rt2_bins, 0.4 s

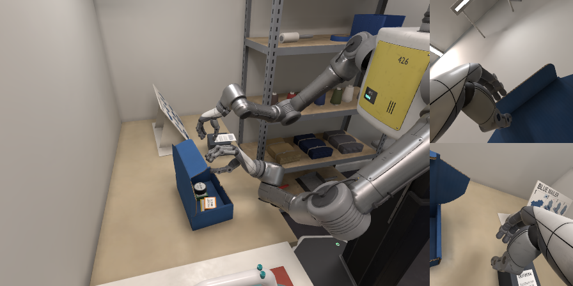R 673 -242 171, 0 0 -100, 92 -38 0, 37, tips 14 24 134, 25 77 135, 7 77 135, -11 78 132. L 657 36 224, 95 23 -19, -21 8 -97, 37, tips 14 -24 134, 25 -77 135, 7 -77 135, -12 -78 131. Base. Camera 652 696 700, -1 -86 -51, -100 1 0

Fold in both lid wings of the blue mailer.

0 128 128 128 128 128 128 164 128 128 128 128 128 128 128 128 128 128 128 128 117 149 131 83 161 107 165 128 128 128 128 127 128 128 127 128 128 128 128 128 128 128
